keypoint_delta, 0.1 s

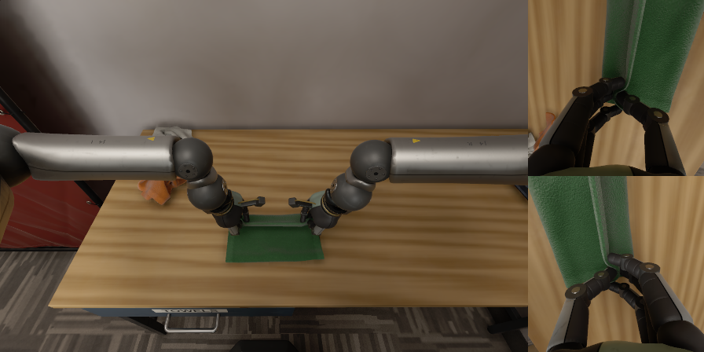R 135 588 347, -15 95 29, 4 -28 96, 0, tips 0 -8 145, 23 -3 145, 0 10 149, -23 -8 142. L -73 586 348, 16 94 29, 5 29 -96, 1, tips 0 10 144, 23 3 145, 0 -9 148, -23 5 143. Base. Head 0 49. Camera 1444, 0 75 66, 100 0 0

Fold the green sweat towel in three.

R504522467496495520496491519t500520489i500494497m500483493r500499499 L494523467504491526505491517t500481490i500506496m500516493r500503498 B500500500 E500501
